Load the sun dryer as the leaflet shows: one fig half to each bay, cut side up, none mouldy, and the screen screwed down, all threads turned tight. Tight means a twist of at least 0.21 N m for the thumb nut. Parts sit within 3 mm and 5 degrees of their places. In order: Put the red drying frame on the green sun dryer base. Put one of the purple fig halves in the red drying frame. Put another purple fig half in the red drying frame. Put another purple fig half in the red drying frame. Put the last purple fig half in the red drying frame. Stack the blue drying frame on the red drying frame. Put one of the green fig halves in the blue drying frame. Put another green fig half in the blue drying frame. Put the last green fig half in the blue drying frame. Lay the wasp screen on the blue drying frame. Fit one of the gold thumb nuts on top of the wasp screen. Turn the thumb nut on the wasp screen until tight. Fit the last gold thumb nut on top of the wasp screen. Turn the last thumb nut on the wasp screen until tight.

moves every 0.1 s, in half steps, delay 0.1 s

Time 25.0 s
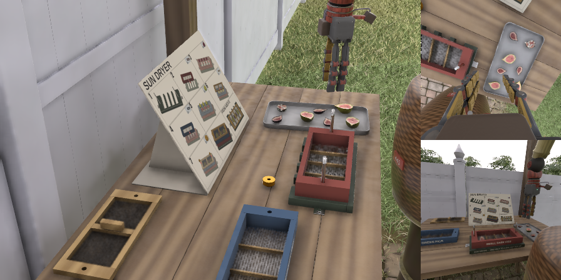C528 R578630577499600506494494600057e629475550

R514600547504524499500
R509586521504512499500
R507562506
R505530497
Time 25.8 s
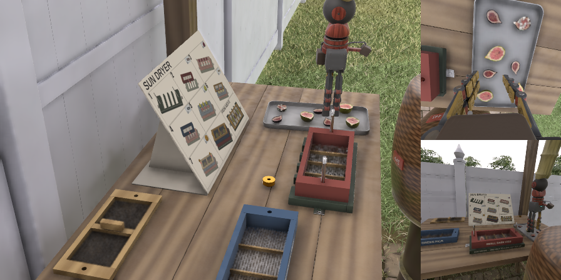C528 R581651586501600508509492599057e615486560

hold
R502506501500494500495
R502520501502484501500
R502530501502482501500
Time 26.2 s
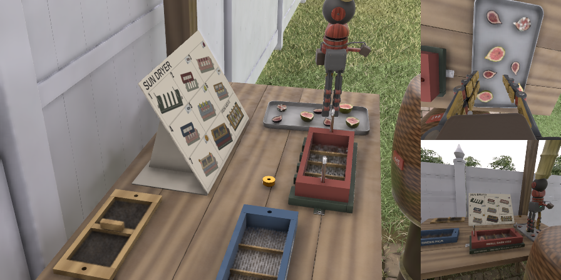C528 R581652586501600508506492599057e614488561

R502530501500488500500
R502528501500494500500
R502526499
R503518497
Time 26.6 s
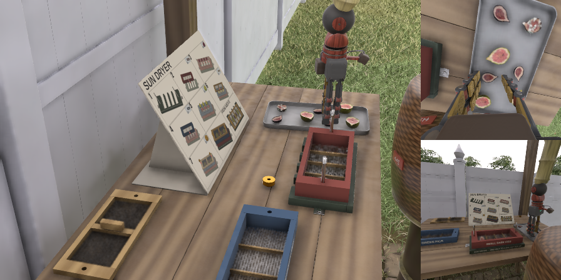C528 R580659586500600509498491600052e610492563

hold
R502498499
hold
R502498499500500500487
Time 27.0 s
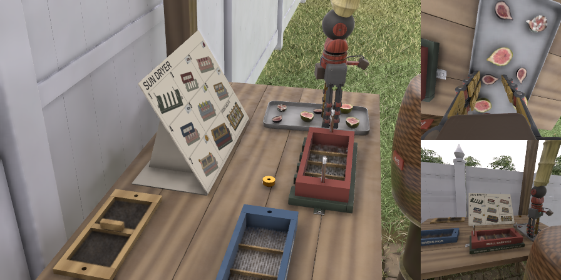C528 R580661586500600509498491600052e609493563

hold
hold
hold
hold
hold
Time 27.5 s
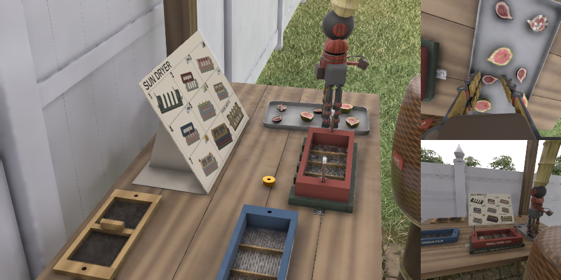C528 R580661586500600509498491600043e609493563

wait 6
R502496499
hold
hold
hold
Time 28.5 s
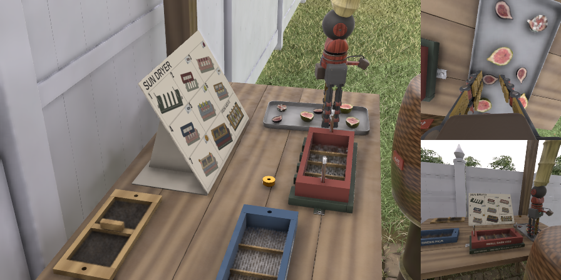C528 R581661586500600509498491600041e609493563

R501470498
R501440498500498500500
R495408495499488502500
R490394485498474499500
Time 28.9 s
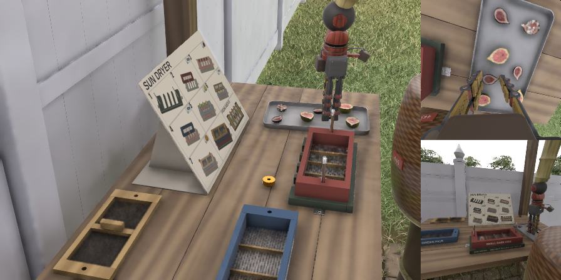C528 R580651586499600509495491599041e615485560

R460402464498458499500
R434422438498444499500
R422442416498432499500
R427454403498426499500
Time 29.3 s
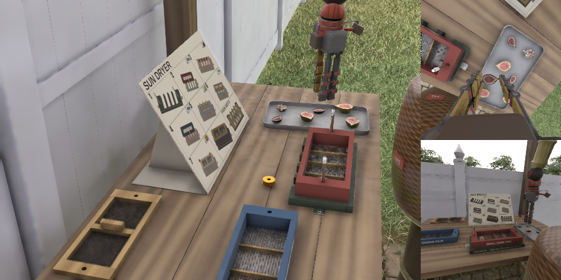C528 R569634575497600508459492591041e622477549

R458460389498424499500
R494464380498424501500
R525478378498426501500
R539500388498432501500
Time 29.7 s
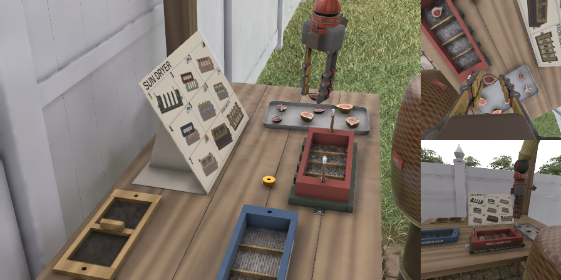C528 R565628551494600506419491558041e629473540

R536544415498444501500
R523578446498456501500
R511584474498474499500
R504562493
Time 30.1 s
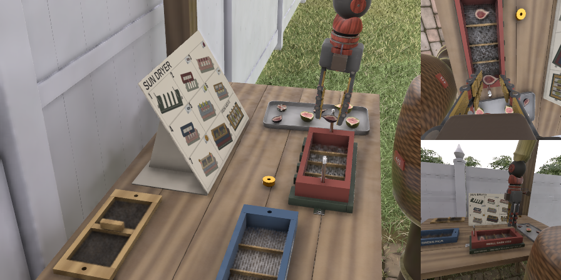C528 R569640538492600504405491530041e620477536

R504530499498498501500
hold
hold
R504498501
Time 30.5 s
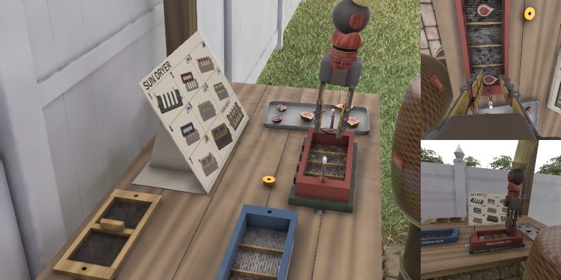C528 R570644538491600503405491529041e617479536

hold
hold
R501500502
R501500504
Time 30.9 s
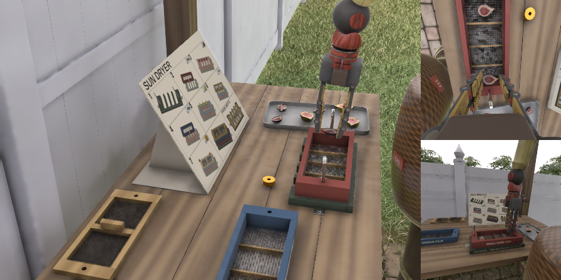C528 R570645538491600503405491529041e617480536

hold
hold
hold
R503512503
R503528505500502500500
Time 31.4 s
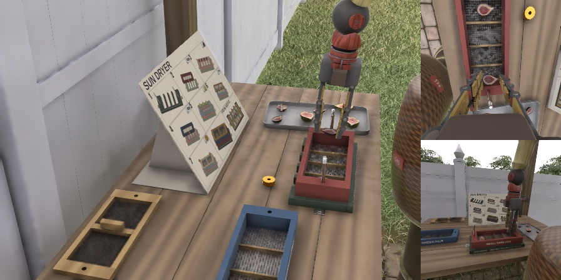C528 R570646538491600503405491529041e615480536

R503538505
R499536504
R503532503
R504526501500500500505
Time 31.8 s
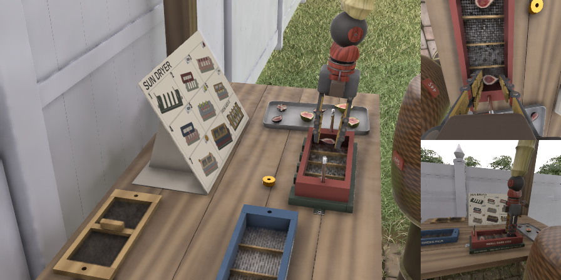C528 R570654539492600503405492530041e608486536

R504514501
R502504501
hold
hold
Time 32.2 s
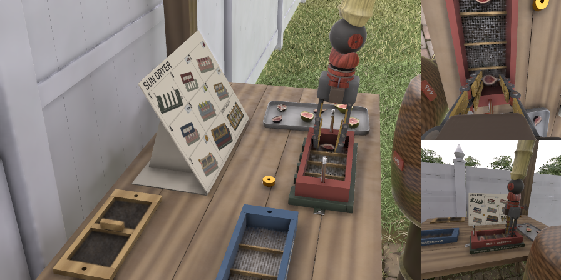C528 R570656539492600503405492530046e606488536

hold
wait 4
R503496503
hold
hold
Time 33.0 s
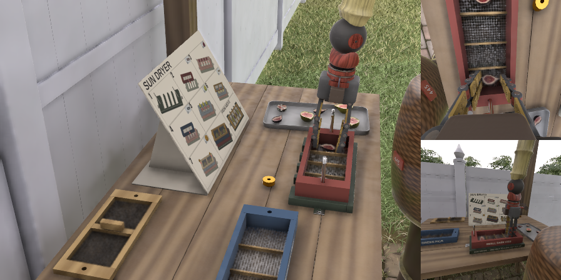C528 R570656539492600503405492530046e606487536

R502496501
hold
R502494501
R504474501
R502450501
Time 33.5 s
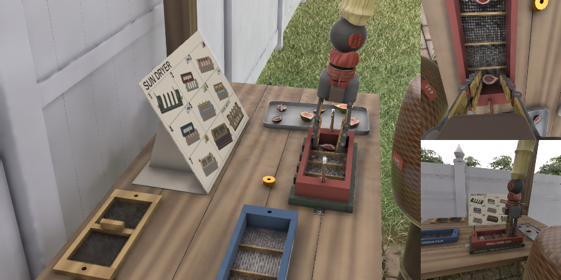C528 R570654539492600503405492530046e608486536

R502426501
R501412502500500500495
R498398506500504500500
R494398513498508499500
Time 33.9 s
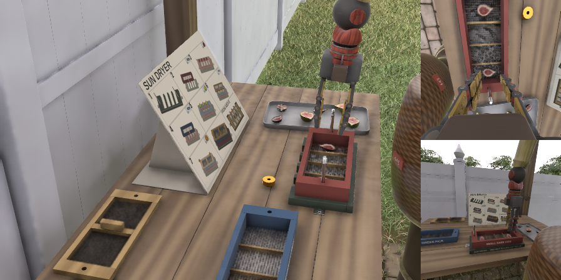C528 R570637539491600503405491531046e624475536

R484424537499512498500
R469462566497514495500
R455504589497520495500
R449532602497524495500
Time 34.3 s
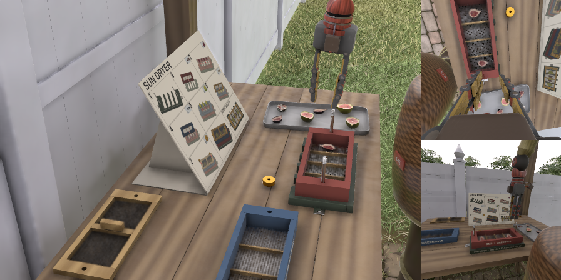C528 R564628550494600501409494540041e627473541

R452550605499524496500
R455554604499524496500
R458556600501526498500
R458554600501526498500
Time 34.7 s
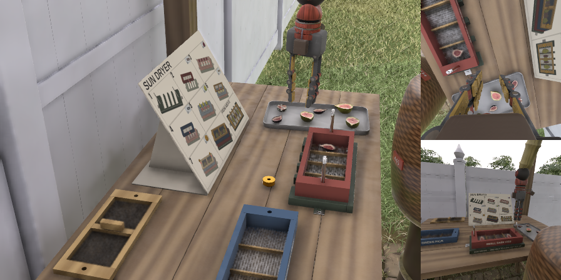C528 R554639571498600500417498556041e610482553

R457552596501522498500
R458550590501518498500
R468540570502514499500
R478526548502510499500
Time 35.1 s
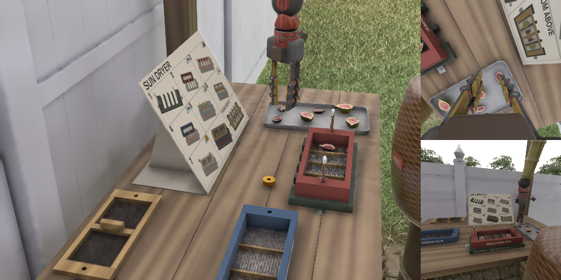C528 R546649589500600499425501566041e598492565

R490510522
R498502506
R502498499
hold
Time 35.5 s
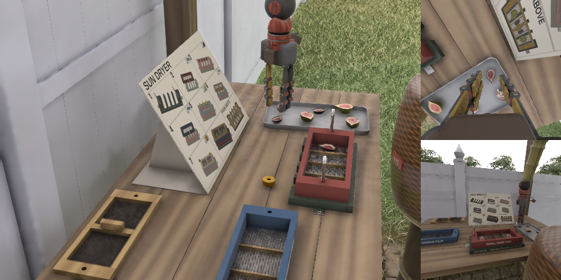C528 R544651592500600500426501568041e596494567

hold
hold
hold
R501496496
R502496494
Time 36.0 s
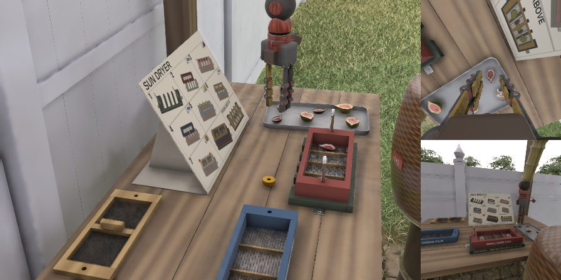C528 R544651593500600500426500568041e596494567

hold
hold
hold
R504512501500500500493
R506526502
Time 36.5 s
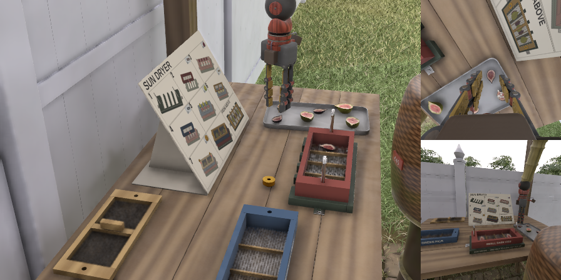C528 R544652592500600500426500568041e595495567

R506534500
R504530499
R504528499501502502500
R504522499
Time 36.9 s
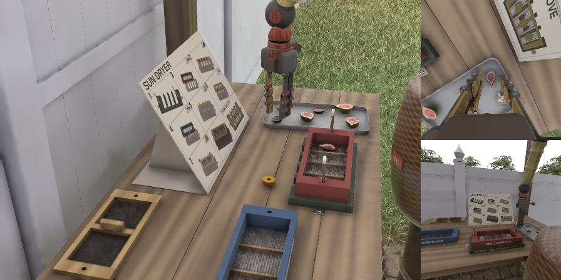C528 R545658593500600500426500568037e592499569

R502512499
hold
hold
R502496499500498500490
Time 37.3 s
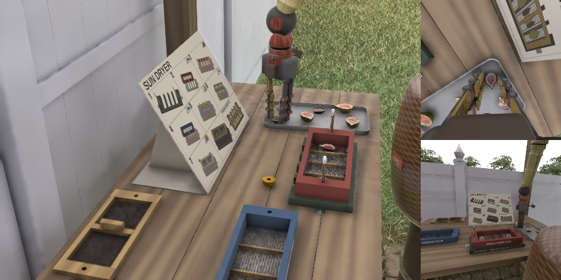C528 R545661593500600500427500568034e591500569

hold
R502496499500500500500
hold
hold
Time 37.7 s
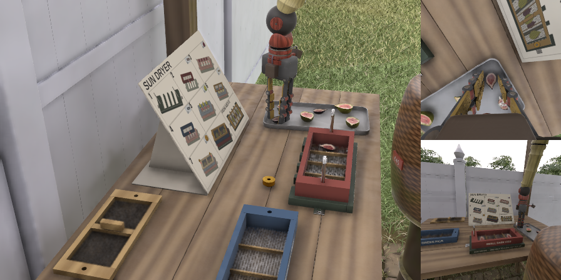C528 R545661593500600500427500568033e591500569

hold
hold
hold
R502470499
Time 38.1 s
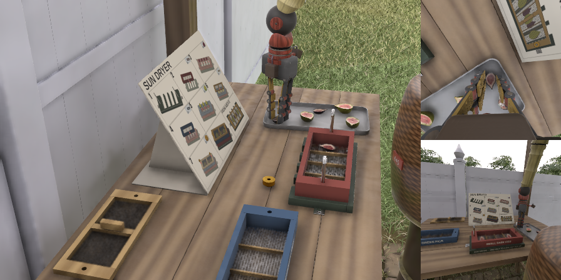C528 R545661593500600500427500568026e591500569

R501442496500498500500
R504420485500484500500
R512422466500466500500
R517440430500446500500
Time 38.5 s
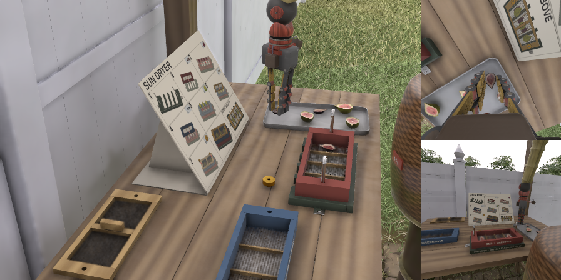C528 R545650591500600500422500562026e599491564

R524464397500430500500
R530480377500418500500
R530484376500410500500
R532488378498408499500
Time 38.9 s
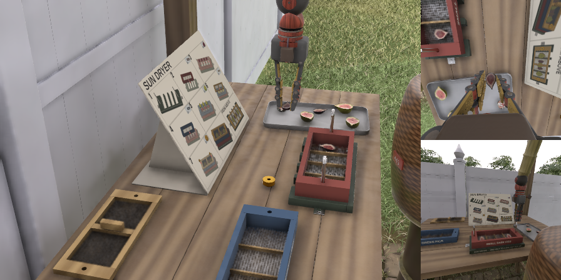C528 R550643570499600501401499516026e605485551

R531490382498406499500
R530490384498406499500
R529488381498406499500
R530488377498408499500
